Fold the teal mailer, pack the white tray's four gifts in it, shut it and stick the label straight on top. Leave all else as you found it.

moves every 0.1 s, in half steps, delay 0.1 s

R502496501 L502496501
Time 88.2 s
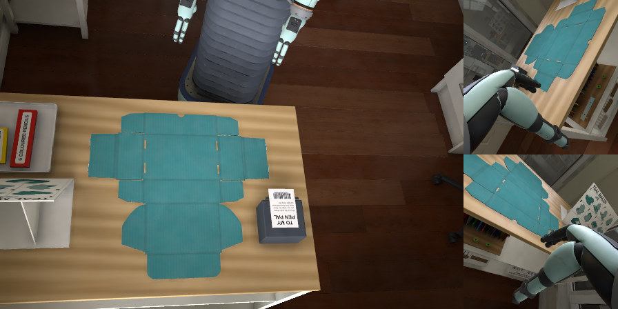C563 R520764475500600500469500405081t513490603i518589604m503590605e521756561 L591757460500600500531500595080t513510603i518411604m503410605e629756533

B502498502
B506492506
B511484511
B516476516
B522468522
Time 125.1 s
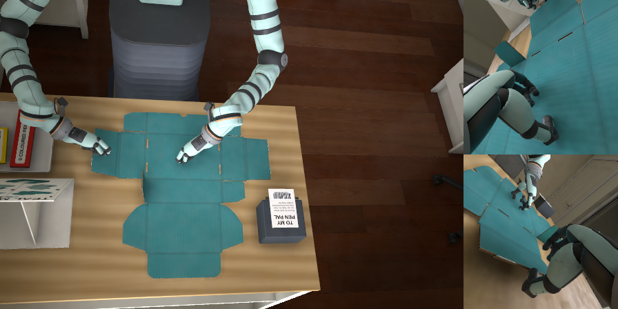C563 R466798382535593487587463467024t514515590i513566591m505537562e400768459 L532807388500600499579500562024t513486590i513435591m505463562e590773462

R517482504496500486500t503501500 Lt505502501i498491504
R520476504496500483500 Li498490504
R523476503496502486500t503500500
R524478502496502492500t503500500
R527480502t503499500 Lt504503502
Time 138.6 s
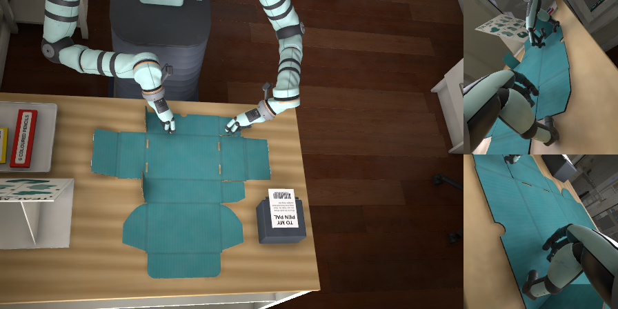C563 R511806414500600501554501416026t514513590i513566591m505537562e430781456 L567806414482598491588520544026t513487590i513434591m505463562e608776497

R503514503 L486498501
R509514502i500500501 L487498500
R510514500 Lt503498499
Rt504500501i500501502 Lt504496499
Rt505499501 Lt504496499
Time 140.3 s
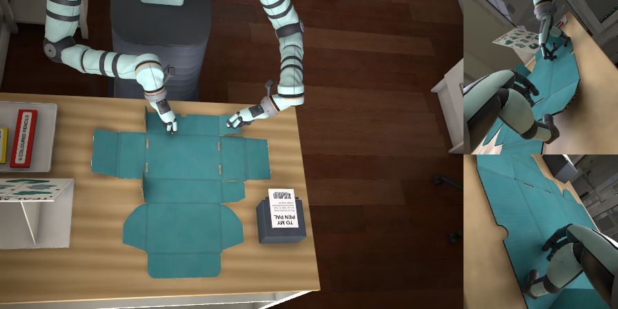C563 R512807414500600500554500416023t513514590i514563590m505537562e431781456 L566798414467593483583537541023t514484589i513434591m505463562e607777499

Rt505497501 L472476500t504499499
Ri498510503 L470480499t504501500
R499514502t505496502 L479490501t504503501
Ri498510504 Lt503504502
Rt505496502 L493502502t502505502
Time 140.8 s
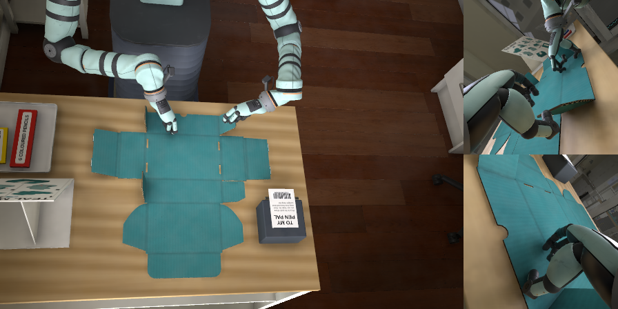C563 R512807414501600500554500416024t513514590i513565591m505537562e431781456 L561792414464591482582541541020t516482588i513434591m505463562e606778498

L493504502500500500500t502505502
Lt502504502
Lt502504501
Rt504496501 Lt503503501
hold
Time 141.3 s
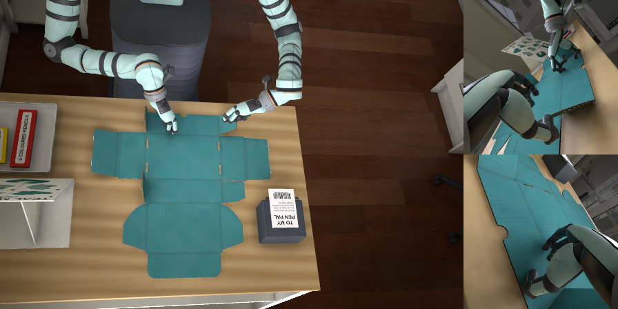C563 R512807414501600500554499416025t514514590i513566591m505537562e431781456 L561792414464592482582540541025t514487590i513434591m505463562e606778498

Rt504495501 L490502500500496500500t505502501
L476494498500486497500
Rt503495501i498510503 L460486495499474494500t505500500
L448490494500468490500t504500500
L444498493500466487500e457528501
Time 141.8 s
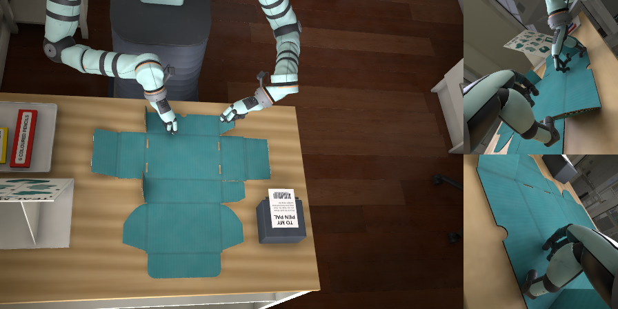C563 R512806414501600500554499416025t514513591i513566591m505537562e431781456 L558789413469593479579537549026t514488590i513434591m505463562e605778499

R496516502i499509503 L445510491501466486500t504502501e443534500
R494516501t502495501 L449522489501466486500e433536499
R493516499i499507503 L458526491502466488500t501504501e427536507
Rt501494501 L464524494500466490500t499502500
Rt500494501 L467526496496468492500t498501500
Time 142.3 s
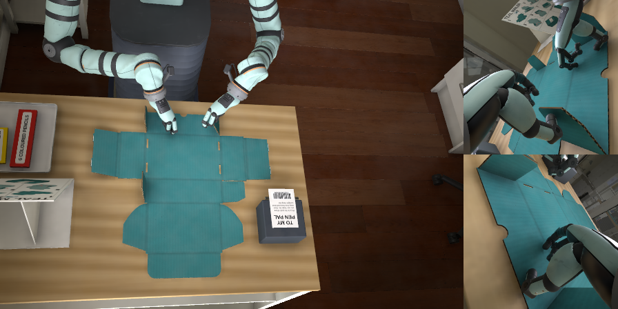C563 R512806414501600500555499416026t515514591i514567592m505537562e430781456 L545792411490596475564526572026t518488591i513434591m505463562e591786498

L468526497494472495500t498500500
Rt499494500i497506502 L473526498
L480524499498494499500
Rt498496500i498503501 L487520500t500499500
Rt498502499i500496499m500500499 L492516501t500499500
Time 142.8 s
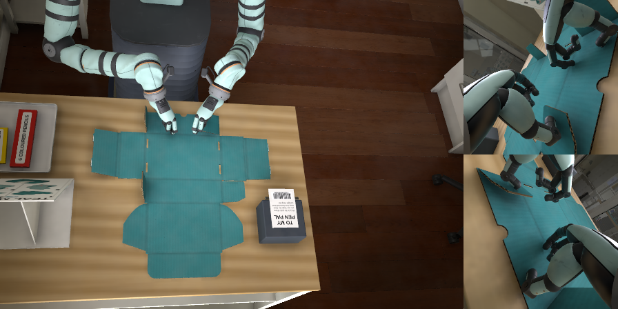C563 R512806414501600500555499416026t515514591i513567592m505537562e430781456 L538800409499596471550526583027t515489591i513434591m505463562e577791502

R492516501t499508499i501491498m500500497 L496506499
Rt499512497i502486496 L500496500t499499499
Rt499511498i502489497m500500497 L510476500500502500500
Rt499495501i499507502m500500502 L526460500502506501500t500499500
Rt498491502m500500503 L530466501503512503500
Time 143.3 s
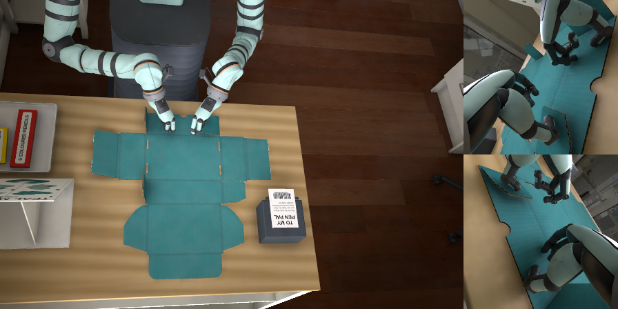C563 R511807414500600501554500416013t515521588i515555588m505537559e430781457 L538800410499596471550526583026t514487590i513434591m505463562e577791502

Rt498488503 L530476504503516503500
Rt498488502i499506502 L530482504503520503500t499500500
Rt498488502i499506502 L527484504506522502500
R495506503i499505502 L529486506506520502500
R495498503t499487501i499505502e493496496 L532488505503520503500e545478493
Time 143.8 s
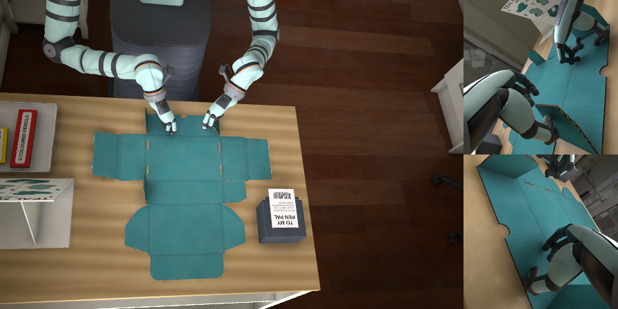C563 R512807414500600501554500416020t513518590i514564590m505537562e430781456 L547793411492597475563524574025t514487590i513434591m505463562e592786498

R495490503 L533488504503520503500
R497482503t500492500 L535486505504518501500
R500470503t501502500i500498500 L549472507501510498500
R500460500t501507499i500497499 L558454501498504496500
R500454484t501507499 L543448479e534468468
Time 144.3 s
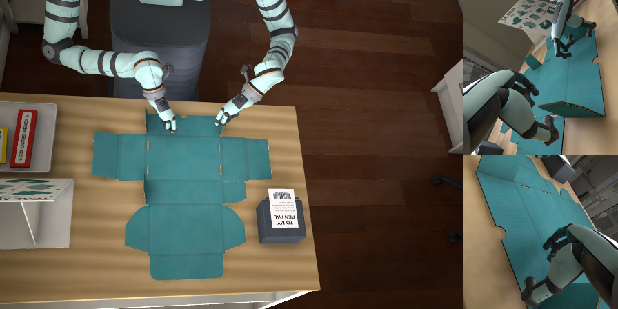C563 R511803414500600501554500416035t513505591i513568592m505537562e431780455 L557789412488597479573523564025t513487590i513434591m505463562e605779497

R500456466 L521450452500502500500e517474439
R499472445t500502500 L512470429501506498500e503478424
R499488429 L511490414500506497500
R500496425 L515496409498506499500
R501498426 L514498411498506499500
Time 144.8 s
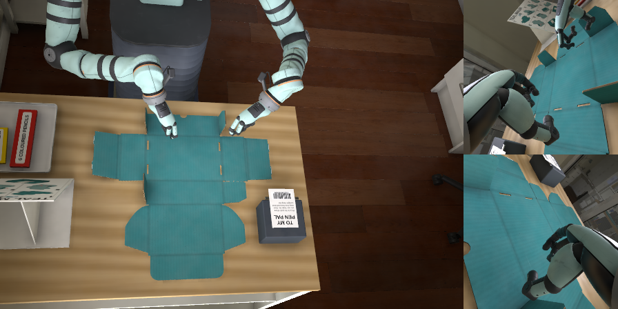C563 R512795400500600501554501416026t513513591i513566591m505537562e434773445 L566780394489597480577521560025t513487590i513434591m505463562e609769477

R500496428 L514498411498506499500e470478421
R500496428 L512498409498506499500e464474418
R501498426 L512500409498506496500e461468419
R500498425 L513508412498506496500
R500498425 L511534434497504497500
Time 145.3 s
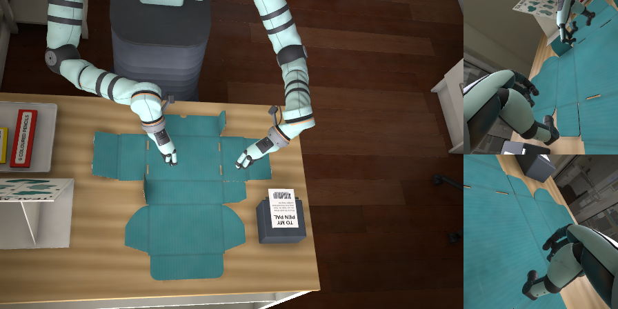C563 R513795381500600501554501416026t513513591i513566591m505537562e438767438 L570780371488597481581521555025t513487590i513434591m505463562e602763459

R502500429 L505564460497502497500
R501512439 L501584483
R500524453 L498586499
R498518475 L496554505
R498504493 L496516505
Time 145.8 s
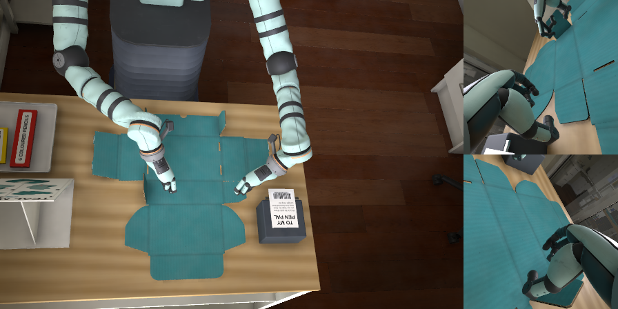C563 R513798362500600501554501416026t513513591i513566591m505537562e446759431 L572797360488597480582521553025t513487590i513434591m505463562e593762451

hold
R497498503
hold
hold
hold
R500498503
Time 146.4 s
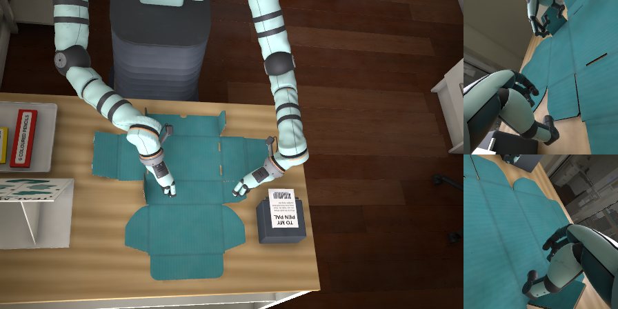C563 R513799361500600501554500416026t513513591i513566591m505537562e446758431 L572800360489597480582521553025t513487590i513434591m505463562e592763452

hold
R497498503
hold
hold
R500504500500498500500 L502506501494492492500
R503514497 L502514501489482485500
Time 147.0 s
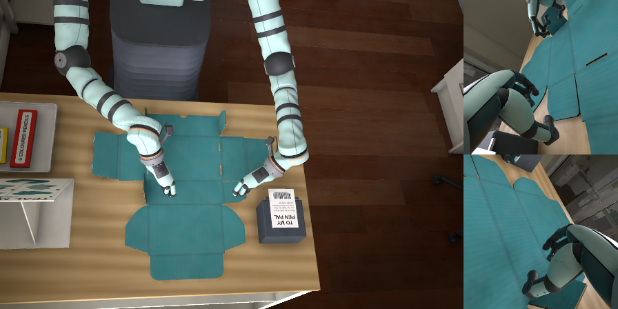C563 R513800361500600501555500416026t513513591i513566591m505537562e447758431 L572801360492597478581519555025t513487590i513434591m505463562e593764453

R505516497497496500500 L500516500484480484500
R503514497 L500516500484482484500
R500516500 L496514502490488490500
R499518502 L492514501
R499522502 L486508501
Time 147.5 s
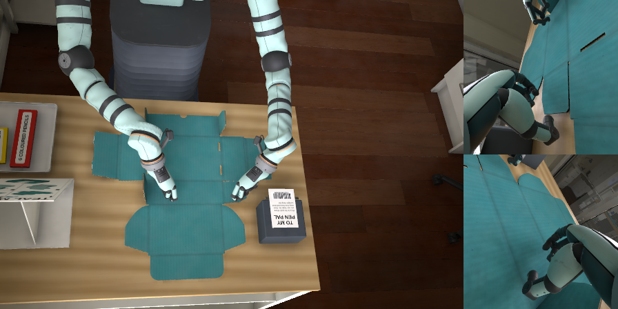C563 R514805360500600500556500417026t513513591i513566591m505537562e449759431 L573805359505595469575517563025t513487590i513434591m505463562e592770459

R500520503 L483500502
R505516504 L486500501
R509516502 L487500500
R507516501i500500501 L491498498
Rt505501500 Lt506498499
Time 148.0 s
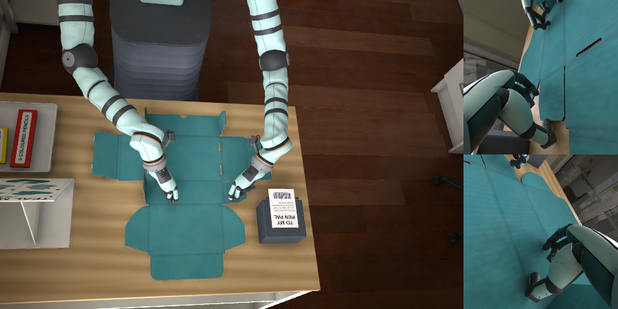C563 R516807360500600499556500417026t510512590i513565591m505537562e451758431 L570806360505595468576517563027t509489591i513434591m505463562e591770458

hold
Rt506501500 Lt507497499
hold
Rt506500501i499502502 Lt508496498
L493498499
Rt506499501i499503503 L493494499497500503500t508496498
Rt506499501 L492490501496500505500t508496497
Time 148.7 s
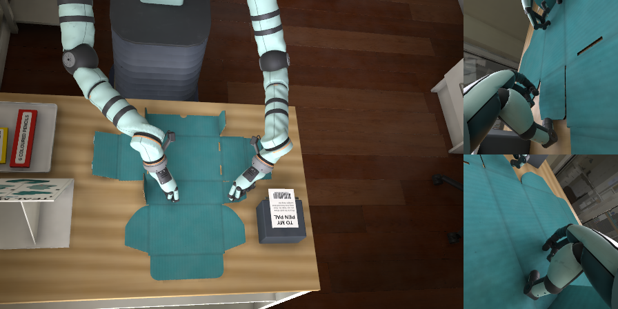C563 R516807360500600499556500417024t512514590i514564590m505537562e451758431 L571806359506595468576517563027t511488591i513434591m505463562e591770458

R502514504t506499501i499504503 L492482501495498509500t508496497
Ri499505503 L492474501491498514500t509496497
Ri499506503 L489468501486500517500
L486468501486500517500
Rt504498501i499507503 L482470500489498517500t509497497
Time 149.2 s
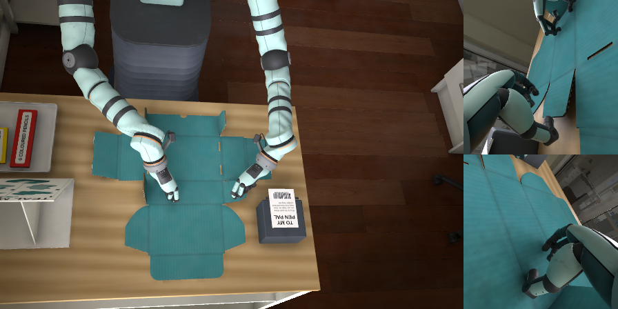C563 R516807360500600499556499417023t514514590i514563591m505537562e451758431 L571801359497592461574528561025t513487591i513434591m505463562e592771461

Ri499507503 L477472499491498514500
Rt504497502i499508503 L472476500t507498498
Rt503497502 L468482497500500500500t507500499
Rt503496502i499508503 L476492498t506502500
Ri499508503 L486502499
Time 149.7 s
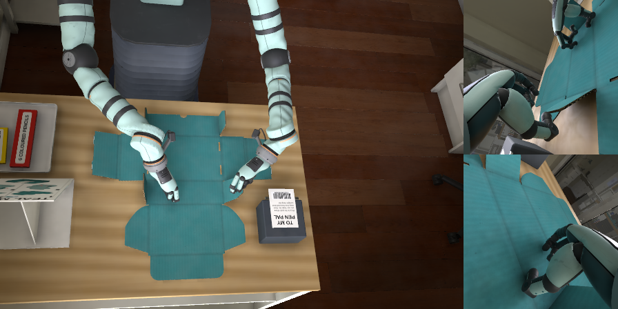C563 R516807360500600499556499417023t514515590i513564591m505537562e451758431 L567792359491589455572537559021t514483588i513434591m505463562e592772462

Lt505504501
Rt502495502i499509503 Lt505504501
Lt504505501
Rt502494502
hold
